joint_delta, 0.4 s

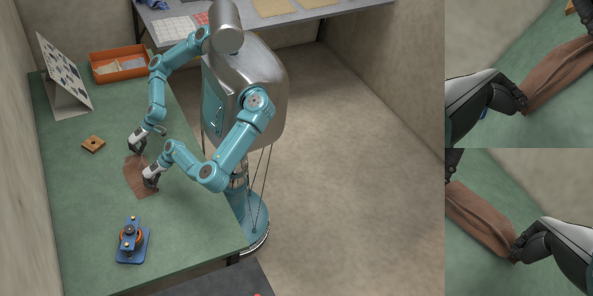R joints 45 33 -78 107 11 -76 77, 438 -111 42, 0 0 -100, 100 0 0, 0, tips 13 38 124, 22 48 125, 4 48 125. L joints 63 30 -100 106 17 -74 94, 437 91 42, 0 1 -100, -100 0 0, 0, tips 14 -39 124, 22 -51 126, 4 -48 124. Torso joints 393. Base. Camera 674 1238 1512, -30 -61 -73, -91 41 3

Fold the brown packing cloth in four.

R461513486539456483527500t509547469i495468479m502484490 L465508488537455471527501t509452467i495534479m502514491 B500500500
